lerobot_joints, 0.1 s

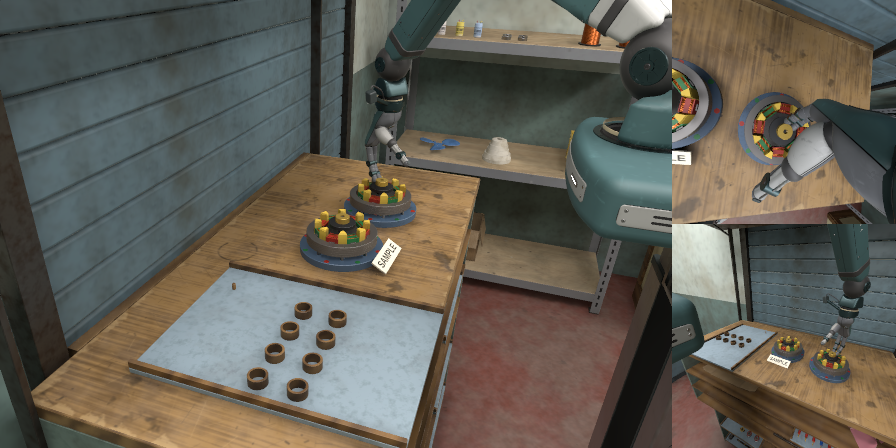R joints 37 56 85 39 -1, 486 -298 120, -49 35 -80, 65 -46 -60, 96, tips 15 -13 123, 21 105 124, 4 106 126. Torso joints 784. Base. Camera 270 846 571, 25 -85 -46, -95 -30 3
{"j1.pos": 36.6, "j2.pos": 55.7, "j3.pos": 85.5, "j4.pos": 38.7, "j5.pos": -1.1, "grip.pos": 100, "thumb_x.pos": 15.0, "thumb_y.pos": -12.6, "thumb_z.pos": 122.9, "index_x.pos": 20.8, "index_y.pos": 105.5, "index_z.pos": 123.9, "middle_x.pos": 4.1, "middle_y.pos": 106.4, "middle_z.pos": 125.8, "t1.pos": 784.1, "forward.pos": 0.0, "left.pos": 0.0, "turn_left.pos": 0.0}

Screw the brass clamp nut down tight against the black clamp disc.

{"j1.pos": 36.6, "j2.pos": 54.6, "j3.pos": 88.0, "j4.pos": 37.3, "j5.pos": 27.8, "grip.pos": 91, "thumb_x.pos": 15.0, "thumb_y.pos": -12.7, "thumb_z.pos": 123.1, "index_x.pos": 19.8, "index_y.pos": 99.5, "index_z.pos": 124.9, "middle_x.pos": 4.3, "middle_y.pos": 100.9, "middle_z.pos": 126.9, "t1.pos": 784.1, "forward.pos": -0.2, "left.pos": 0.0, "turn_left.pos": 0.0}
